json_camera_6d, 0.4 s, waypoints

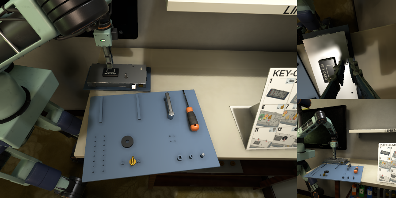R -178 -169 802, -3 58 81, -5 -81 58, 15. Base. Camera 613, 3 -59 -81
{"arm": {"position": [-0.178, -0.169, 0.802], "rotation": [-0.998, 0.024, -0.054, -0.051, -0.812, 0.581], "gripper": 0.015}, "base": [0.000, 0.000, 0.000]}

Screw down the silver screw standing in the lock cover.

{"arm": {"position": [-0.177, -0.169, 0.803], "rotation": [-0.921, -0.330, 0.207, 0.388, -0.743, 0.544], "gripper": 0.000}, "base": [0.000, 0.000, 0.000]}
